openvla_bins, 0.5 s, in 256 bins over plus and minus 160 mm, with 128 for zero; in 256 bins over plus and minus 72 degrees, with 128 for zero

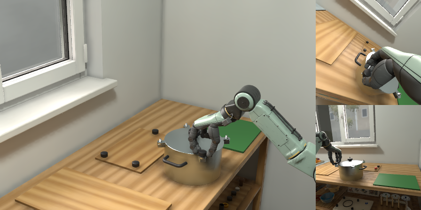R 158 160 1555, -8 92 38, -79 -29 54, 31, tips 18 31 148, 31 81 150, 8 81 150, -13 49 74. Base. Camera 1662, 2 -93 -37

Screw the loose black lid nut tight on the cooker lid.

128 127 128 132 85 110 69 128 128 128 128 128 128 128 128 128 128 128 130 128 128 128
